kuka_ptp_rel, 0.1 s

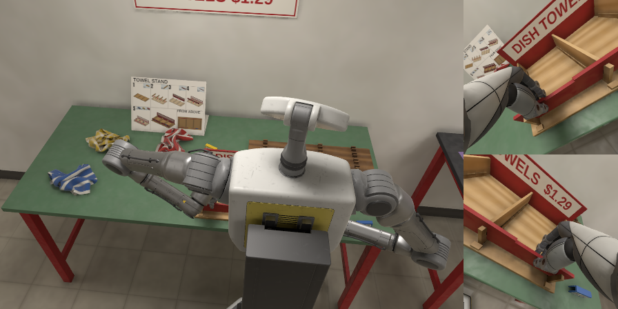R joints 1 47 -61 125 -14 -70 76, 389 -210 75, 0 0 -100, 100 -1 0, 3, tips 17 40 135, 25 60 135, 6 60 135, -11 60 131. L joints 38 66 -110 124 -19 -65 118, 388 269 73, 0 1 -100, -100 0 0, 3, tips 17 -40 135, 26 -59 136, 7 -60 135, -11 -59 132. Torso joints 909. Base. Camera -608 98 1363, 71 6 -70, 10 -99 1

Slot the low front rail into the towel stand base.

R: PTP_REL {A1 -0.09, A2 -0.16, A3 -0.03, A4 -0.43, A5 -0.18, A6 0.33, A7 0.07}
R: GRIP(0.0)
L: PTP_REL {A1 -0.25, A2 -0.27, A3 0.10, A4 -0.54, A5 -0.16, A6 0.21, A7 0.12}
L: GRIP(0.0)
